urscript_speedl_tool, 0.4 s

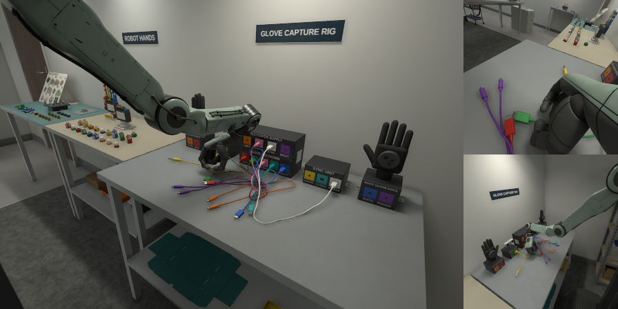R -76 439 839, -12 93 -34, -85 8 52, 6, tips 22 38 128, 24 75 131, 8 52 90, -13 49 80. Base. Camera 467, 0 40 92, 100 -1 0

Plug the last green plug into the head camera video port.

speedl(in_tool([0.022, -0.001, 0.021, -0.05, 0.07, -0.13]), a=5)
rq_move(220)
set_thumb([0.000, -0.017, 0.003])
set_index([-0.002, 0.015, 0.001])
set_middle([0.000, 0.000, 0.000])
set_ring([0.000, 0.000, 0.000])
set_base([0.000, 0.000, 0.000])
